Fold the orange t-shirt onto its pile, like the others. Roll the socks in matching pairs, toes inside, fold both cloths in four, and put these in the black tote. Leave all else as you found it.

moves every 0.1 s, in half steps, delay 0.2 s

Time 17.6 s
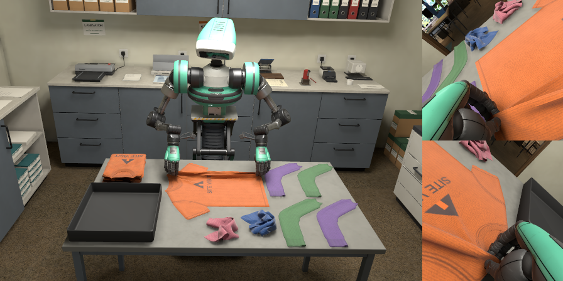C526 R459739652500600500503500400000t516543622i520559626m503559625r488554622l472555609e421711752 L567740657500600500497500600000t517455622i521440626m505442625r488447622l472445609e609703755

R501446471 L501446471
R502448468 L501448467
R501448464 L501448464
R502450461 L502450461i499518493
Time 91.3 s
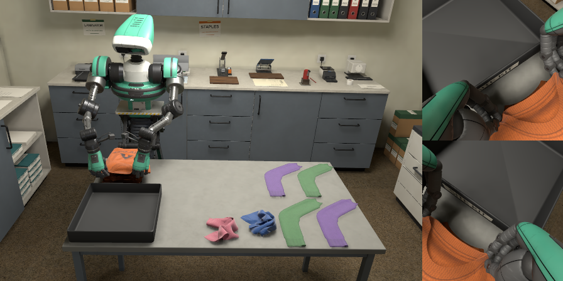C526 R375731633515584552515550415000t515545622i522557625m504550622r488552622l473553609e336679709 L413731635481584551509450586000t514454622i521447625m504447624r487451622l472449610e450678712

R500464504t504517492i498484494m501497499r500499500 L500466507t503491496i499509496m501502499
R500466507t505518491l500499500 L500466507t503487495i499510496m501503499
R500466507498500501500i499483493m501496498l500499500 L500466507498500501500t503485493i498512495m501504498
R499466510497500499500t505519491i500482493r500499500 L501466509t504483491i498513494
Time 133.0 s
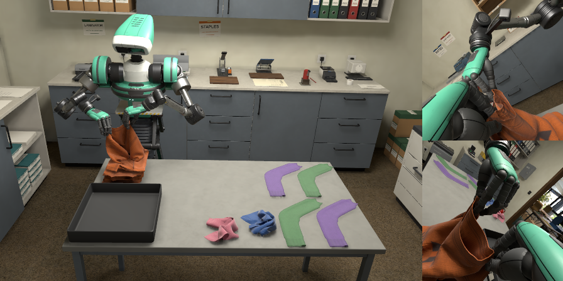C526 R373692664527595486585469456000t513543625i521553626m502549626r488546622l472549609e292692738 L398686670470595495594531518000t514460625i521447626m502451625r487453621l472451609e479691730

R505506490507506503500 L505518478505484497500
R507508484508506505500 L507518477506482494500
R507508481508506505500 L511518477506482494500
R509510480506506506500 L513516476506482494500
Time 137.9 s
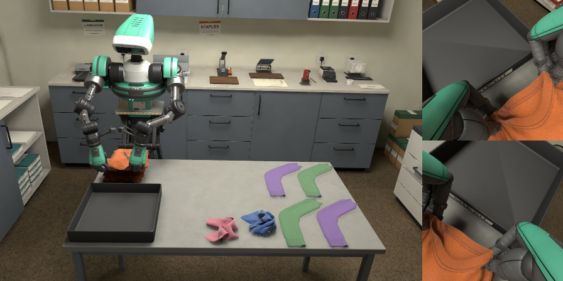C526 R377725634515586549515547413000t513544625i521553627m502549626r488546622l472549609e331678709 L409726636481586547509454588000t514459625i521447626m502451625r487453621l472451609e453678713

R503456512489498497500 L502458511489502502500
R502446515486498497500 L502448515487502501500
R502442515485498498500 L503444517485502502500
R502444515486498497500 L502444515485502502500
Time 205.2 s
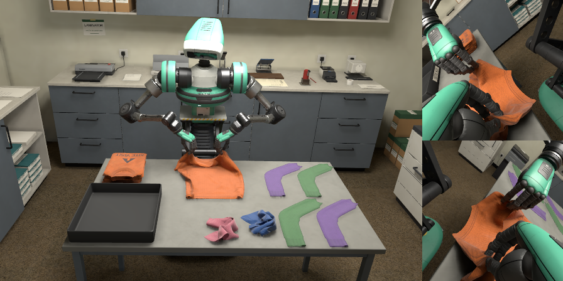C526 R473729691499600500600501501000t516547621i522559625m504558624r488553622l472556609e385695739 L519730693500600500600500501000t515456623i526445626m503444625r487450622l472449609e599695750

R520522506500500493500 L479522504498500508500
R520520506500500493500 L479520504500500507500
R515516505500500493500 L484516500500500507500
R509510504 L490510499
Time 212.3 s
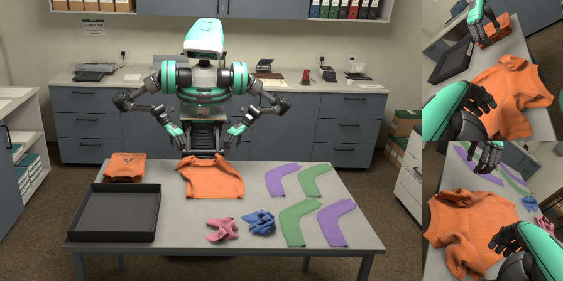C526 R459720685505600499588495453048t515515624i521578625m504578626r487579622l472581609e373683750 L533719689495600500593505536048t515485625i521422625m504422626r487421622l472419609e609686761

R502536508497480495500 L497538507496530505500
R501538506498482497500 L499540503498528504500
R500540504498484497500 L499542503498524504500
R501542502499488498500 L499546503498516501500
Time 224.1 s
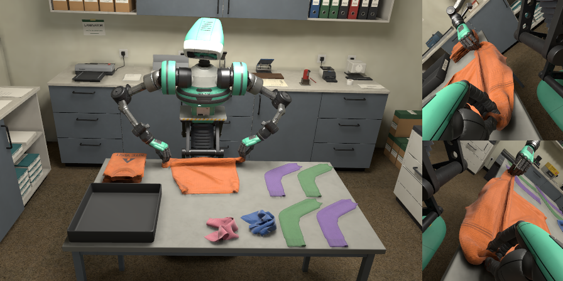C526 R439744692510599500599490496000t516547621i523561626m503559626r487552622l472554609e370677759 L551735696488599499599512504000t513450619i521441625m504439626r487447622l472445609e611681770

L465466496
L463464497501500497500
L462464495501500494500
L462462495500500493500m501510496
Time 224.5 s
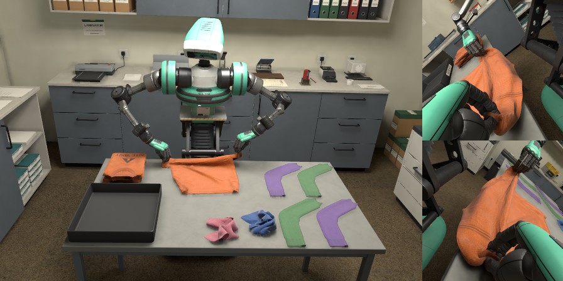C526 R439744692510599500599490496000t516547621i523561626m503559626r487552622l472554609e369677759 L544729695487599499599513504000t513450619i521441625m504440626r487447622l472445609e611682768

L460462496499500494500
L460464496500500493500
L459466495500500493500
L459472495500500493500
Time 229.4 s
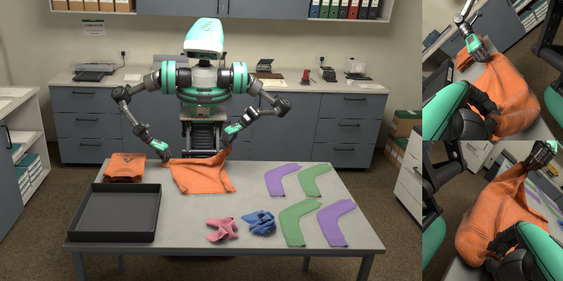C526 R439744692511599500599489496000t516547621i523561626m503559626r487552622l472554609e369677759 L532719692493600500600507505000t513450619i521442625m504440626r487447622l472445609e610683757

L550546502500500504500
L549548503499500506500
L549548503499500506500
L549546503500500504500r500501500
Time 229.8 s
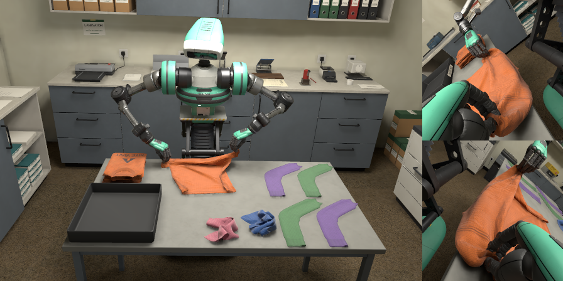C526 R439744692510599500599490496000t516547621i523561626m503559626r487552622l472554609e369677759 L542726693489599499599511505000t513450619i521442625m504440626r487447622l472445609e612679763

L549542503502500503500
L548542506501500502500
L546540507499500503500m500511495
L536534506
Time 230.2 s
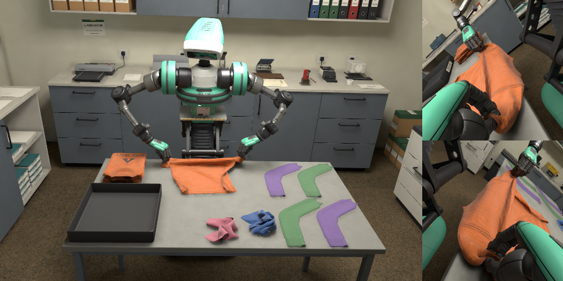C526 R439744692511599500599489496000t516547621i523561626m503559626r487552622l472554609e369677759 L552736693485599499599515505000t513450619i521442625m504440626r487447622l472445609e612679768

L526524505
L515512502
hold
hold
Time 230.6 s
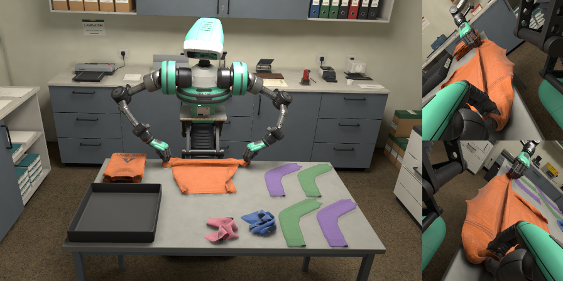C526 R439744692511599500599489496000t516547621i523561626m503560626r487552622l472554609e370677759 L560744695483598499598517504000t513450619i521441625m503439626r487448622l472445609e612680770

L502498499
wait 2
Rt502517492i497481493m501490496 Lt505487494i499516494m501511495
Rt501511495i497484495m501492497 L502498499500498500500t504491497i499513496m501510496
Rt501509496i498486495 Lt504494497i499512496m501509496
Rt501504498i499489496m501494497r500502500l500502500 L502498499500500500500t504499500i499509497m501508497r500498500l500498500
R497498499t500495501i500495498m500497498r500506500l500505500 Lt503509503i499503499m501505498r500495500l500495500
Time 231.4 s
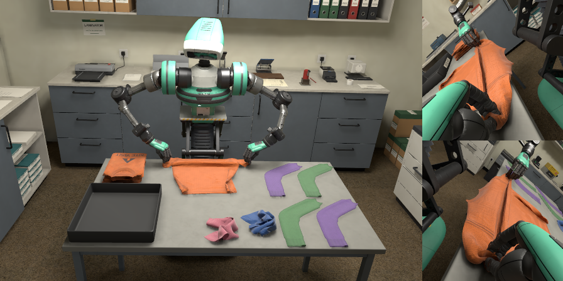C526 R439744692511599500599489496000t516546622i521561627m504560626r487552622l472554609e370677759 L560744695483598499598517505000t513450620i521441626m503438627r487448622l472445609e611680770

Rt499490503i500498499m500499499r500507500l500507500 Lt502514504i500500499m501503498r500493500l500494500
Rt500490502r500506500 Lt502513504i500499500l500495500
Rt500492502r500503500 Lt501509502i500498500m500501499
Rt500495500i500502500m500502500r500503500l501503500 Lt500506500i500496500m500498500r500496500l500496500
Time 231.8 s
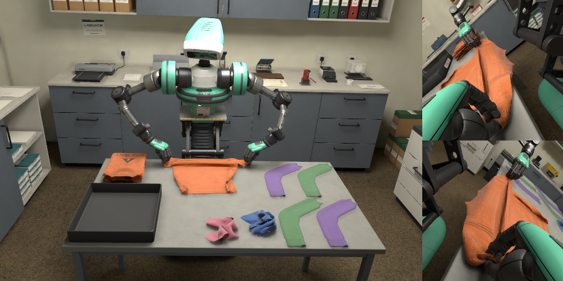C526 R439744692511599500599489496006t515538624i521559625m504559625r487558621l472560609e369677759 L560744694483598499598517504004t515461623i521443625m504441625r487442622l472440609e611680770

R498498501t500497500i500503500m500503500r500503500l501504500 L500498500t500503500m500497500
hold
R499496498t500496500i500505500m500504500r500505500l500505500 L500498500t500504500i500496500m500495500r500496500l500496500
R499494498t500497500i500503500r500503500l500503500 L501496502t500503500
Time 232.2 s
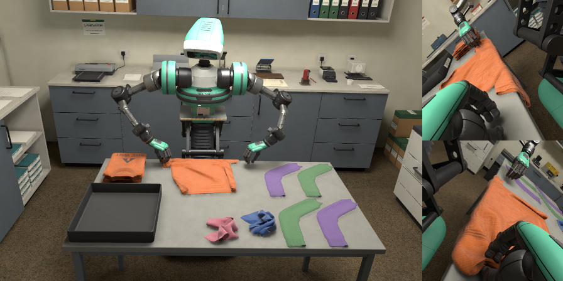C526 R439744692510599500599490496013t515532624i521560625m504561625r487561621l473563609e369677759 L560744694483598499598517505014t515468624i521439625m504439625r487438622l472436609e612680770

R497494499t500494500i500506500m500506500r500506500l500505500 Lt500506500i500494500m500494500r500494500l500494500
R498494501t500498500i500502500m500502500r500502500l500502500 L503496501t500503500i500497500m500498500r500497500l500497500
R497488499t500494500i500507500m500506500r500506500l500506500 L502492499t500506500i500494500m500494500r500494500l500494500
R496480498t500498500i500502500m500502500r500502500l500502500 L504484500t500503500i500498500m500498500r500498500l500498500
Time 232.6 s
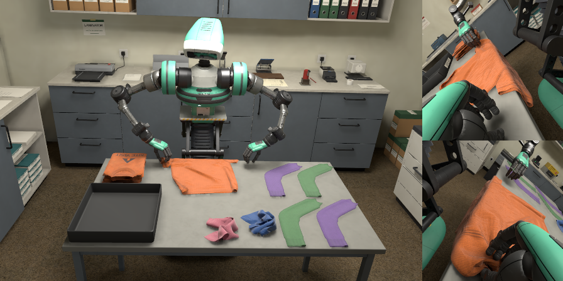C526 R438743692510599500599490496024t515527624i521566625m504567625r487567622l473569609e369676759 L561743695483598499598517505025t515473624i521433625m504433625r487433622l472431609e612680770

R493464497t500493500i500507500m500507500r500507500l500507500 L509466499t500507500i500493500m500493500r500494500l500494500
R493452497t500498500i500502500m500502500r500502500l500502500 L511452498t500503500i500498500m500498500r500498500l500498500
R494448494t500493500i500507500m500507500r500507500l500507500 L510448496t500507500i500493500m500493500r500493500l500493500
R498450492500502500500t500494500l500505500 L507452496500496500500
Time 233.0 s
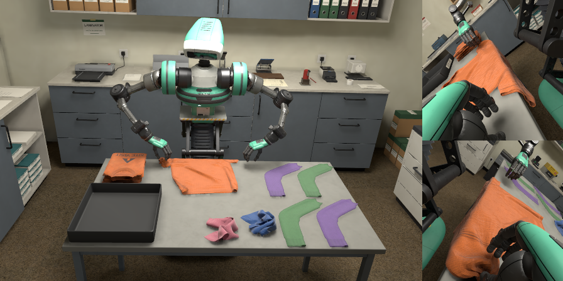C526 R437737691510599500599490496035t515522624i521572625m504572625r487573622l473574609e367672759 L562738694483598499598517505036t515479624i521428625m504428625r487427622l472426609e613676771

R500458488501512502500 L502458492503484498500
R502466485502524503500 L500466488504474495500e506480513
R507470481502530503500 L497468483504470495500e505482511
R510470478502530503500 L495468480504468495500
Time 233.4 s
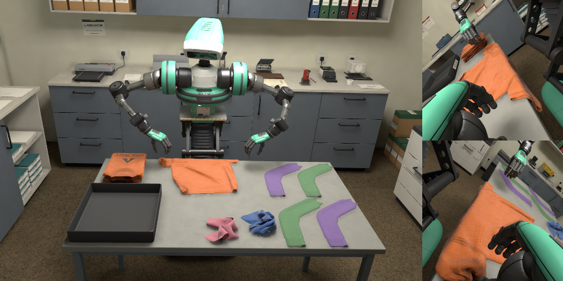C526 R437728689510600499599490492045t515517624i522577625m504577625r487578622l472580609e366669759 L563729693483599499598517510046t514484624i521423625m504423625r487422622l472420609e615673772

R512472469502530503500 L492470472504468495500
R516472465502528503500e491462466 L491472466504468495500
R516476462502526503500e488436453 L491474463504470495500
R514478461502526503500e490384438 L490476464502474496500
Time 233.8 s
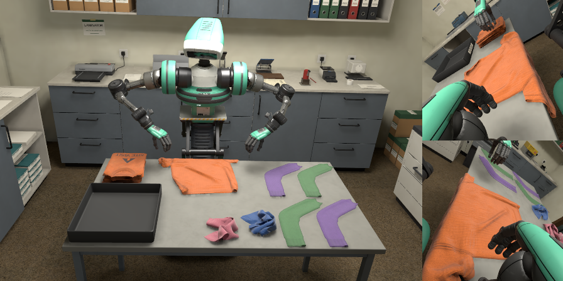C526 R438722685507600499595493470046t515516624i522577625m504577625r487578622l472580609e366666758 L562723689488599499594512533047t514484624i521422625m504422625r487422622l472420609e615670773

R517478463501524502500e502372431 L488480465502478496500e508484486
R520484467501518502500e513402441 L487484468502480496500e514446466
R523488469500516500500e518432445 L487486468501482497500e517426459
R517488466499518503500 L488488470503482498500e507464465
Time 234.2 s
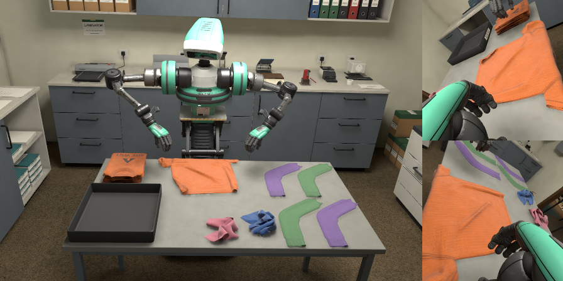C526 R441717676504600500588497452046t515516624i521577625m504577625r487578622l472580609e364645746 L560718681492600499586508551047t514484624i521422625m504422625r487422622l472420609e617665768

R519484458501520502500 L488482458503478498500e492544475
R525484452501522502500 L484484451502474496500e481584469
R533482442502526503500 L478482441501472494500
R535484434502528503500 L477482432503470493500
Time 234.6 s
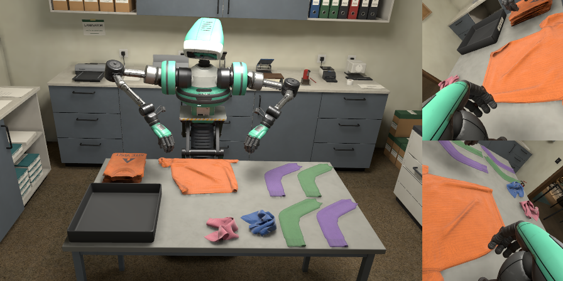C526 R445714669502600501581499441046t515516624i521577625m504577625r487578622l472580609e369631734 L558715674494600500577504564047t514484624i521422625m504422625r487422622l472420609e619660761

R539484427502528503500 L472482423504470495500
R542488423502530503500 L469484418502468496500
R544490419501530502500 L465486416501468494500
R545490416501530502500e561504439 L464488414503468493500
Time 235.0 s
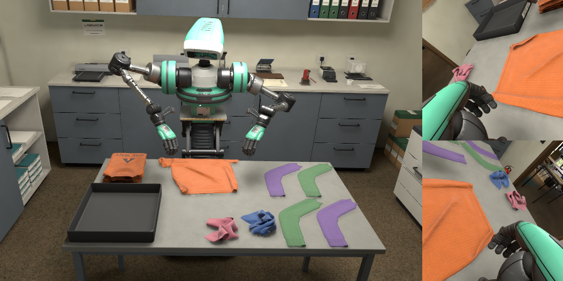C526 R454711653499600503566503425046t515516624i521577625m504577625r487578622l472580609e386616715 L552711657498600503559499580047t514484624i521422625m504422625r487422622l472420609e609680743

R539494427501526502500e549516449 L468492426501474494500
R528498446501520502500e536516464 L477496444501480497500
R513498468499512503500e520514479 L488498470499488498500
R505496490498504501500e505508492 L496500490
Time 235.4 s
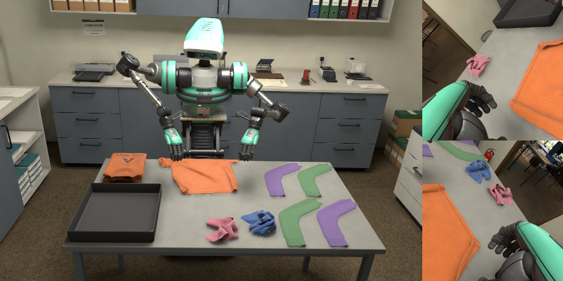C526 R462709638498600505551505414046t515516624i521577625m504577625r487578622l472580609e395617705 L545709642501600505543495590047t514484624i521422625m504422625r487422622l472420609e599684729

R500496500 L500498500
hold
hold
hold
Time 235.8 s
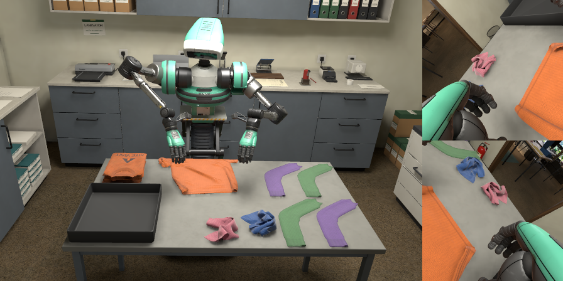C526 R464709634498600505547505412046t515516624i521577625m504577625r487578622l472580609e398619703 L544709638502600504538495593047t514484624i521422625m504422625r487422622l472420609e596685726

hold
hold
hold
R500500500
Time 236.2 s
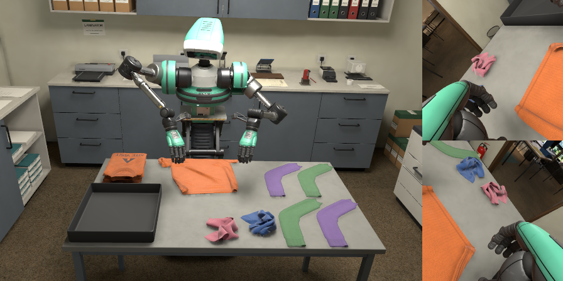C526 R464709634498600504547505412046t515516624i521577625m504577625r487578622l472580609e398619703 L544709638502600504538495592047t514484624i521422625m504422625r487422622l472420609e596685726

R499500498e486524499
Re472544501
Re471550502
Re474542504
R498500501e479540504
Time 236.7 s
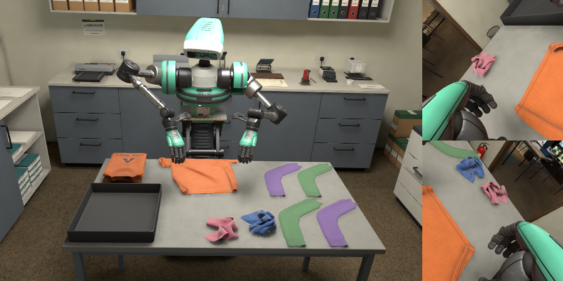C526 R464709634498600504547505412046t515516624i521577625m504577625r487578622l472580609e393626703 L544709638502600504538495592047t514484624i521422625m504422625r487422622l472420609e596685726

Re489522502
hold
hold
hold
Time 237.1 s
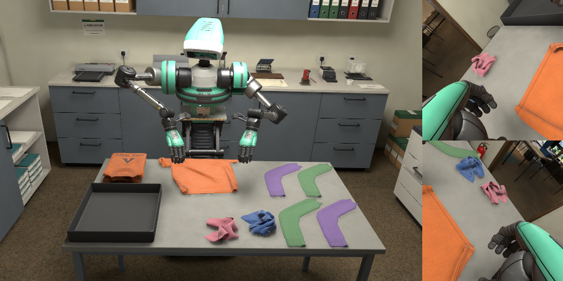C526 R464709634498600504547505412046t515516624i521577625m504577625r487578622l472580609e391631703 L544709638502600504538495592047t514484624i521422625m504422625r487422622l472420609e596685726

R497498499
R488492496497500499500
R478486490493500500500
R470482486490500499500e484488517
R462476484488498496500e481480523
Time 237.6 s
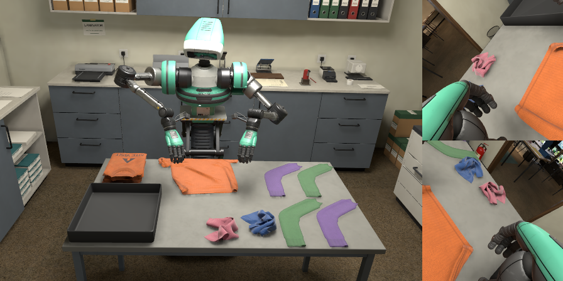C526 R462708633498600503547504412046t515516624i521577625m504577625r487578622l472580609e390631704 L544709638502600504538495592047t514484624i521422625m504422625r487422622l472420609e596685726

R454468482485498495500e475478532
R445464482482498494500e471484537
R439456481480496494500e466484544
R436452483477496493500e463486551
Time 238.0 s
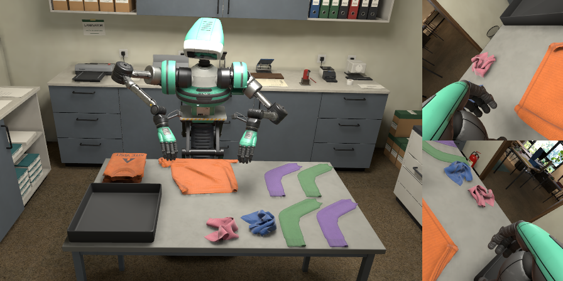C526 R454703629500600493548494412046t515516624i521577625m504577625r487578622l472580609e386627709 L544709638502600504538495592047t514484624i521422625m504422625r487422622l472420609e596685726

R434450489474496492500e462492556
R430452493473496491500e460498562
R424462502474496492500e460508565
R414486513478498499500e459520567
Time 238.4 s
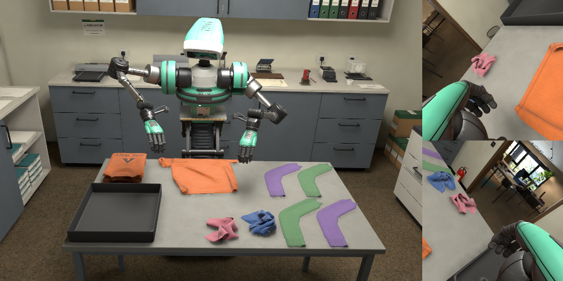C526 R440692625507597475549475417046t515516624i521577625m504577625r487578622l472580609e378625720 L544709638502600504538495592047t514484624i521422625m504422625r487422622l472420609e596685726

R411518527485498507500e462528568
R418548539490496511500e468540562
R434564545494494513500e472552557
R457576548497490511500
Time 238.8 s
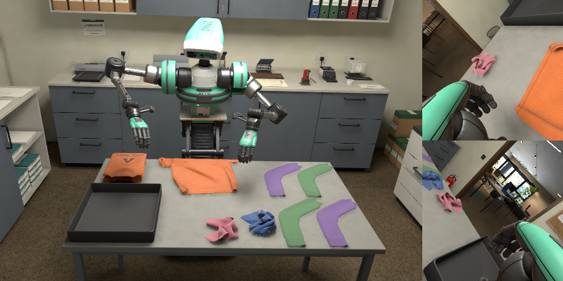C526 R422692629507592462552464422046t515516624i521577625m504577625r487578622l472580609e369629735 L544709638502600504538495592047t514484624i521422625m504422625r487422622l472420609e596685726

R479576546499490506500e485574544
R495566531504498495500e490600541
R499550510513510487500e500612526
R496544490520520483500e513614506
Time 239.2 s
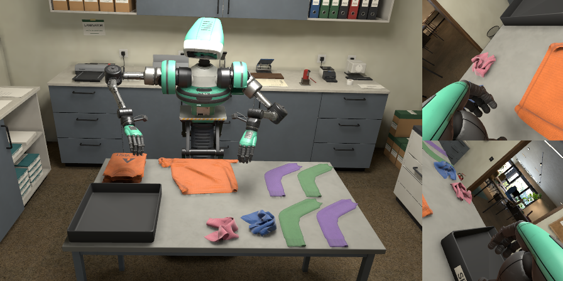C526 R414708639506591460557464426046t515516624i521577625m504577625r487578622l472580609e364648748 L544709638502600504538496592047t514484624i521422625m504422625r487422622l472420609e596684726

R506538475523524484500
R522546475527522486500
R542542472527518486500e546600460
R559534471525516487500e554590450
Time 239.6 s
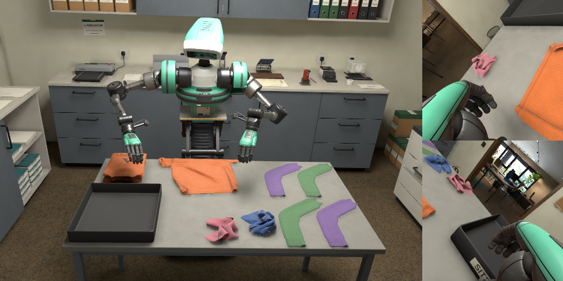C526 R415717636511595472543470415046t515516624i521577625m504577625r487578622l472580609e366666748 L544709638502600504538495592047t514484624i521422625m504422625r487422622l472420609e596684726

R576526470523512491500e562576441
R589514469520508495500e568560435
R600504472520506497500e572548430
R605494476518504498500e572536430
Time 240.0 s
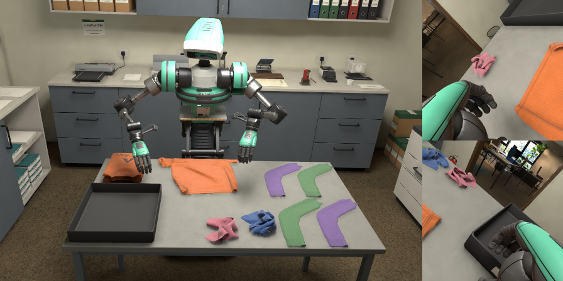C526 R429724630518598489532484407046t515516624i521577625m504577625r487578622l472580609e378685738 L544709638502600504538495592047t514484624i521422625m504422625r487422622l472420609e596685726

R602486479515502502500e571524433
R597476483510500505500e570512438
R592472486509498506500e566504443
R584470491506498506500e560498449
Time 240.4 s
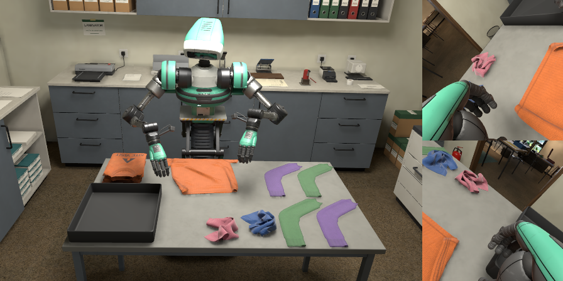C526 R451722625517598501529496405046t515516624i521577625m504577625r487578622l472580609e393693722 L544709638502600504538495592047t514484624i521422625m504422625r487422622l472420609e596685726

R574468494504500507500e554496458
R563468496502500508500
R551474499
R538480500500500504500
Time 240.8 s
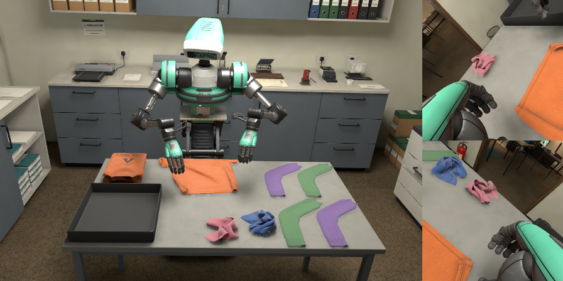C526 R470715623511599506530502405046t515516624i521577625m504577625r487578622l472580609e409693709 L544709638502600504538495592047t514484624i521422625m504422625r487422622l472420609e596685726

R526484500
R514490501501498502500
hold
R500500500500500500500
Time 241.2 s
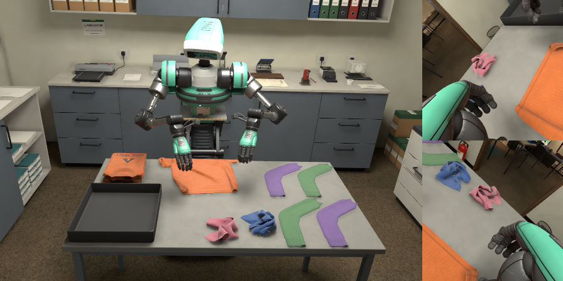C526 R476712623509599507531504405046t515516624i521577625m504577625r487578622l472580609e413691706 L544709638502600504538495592047t514484624i521422625m504422625r487422622l472420609e596685726

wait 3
R500500500 L497502499
R506510499 L482512490502496503500
R514522496501502497500t500501500 L462526476501492506500t501499500i500501500m500501500
R520536495501504494500 L444540466502490508500
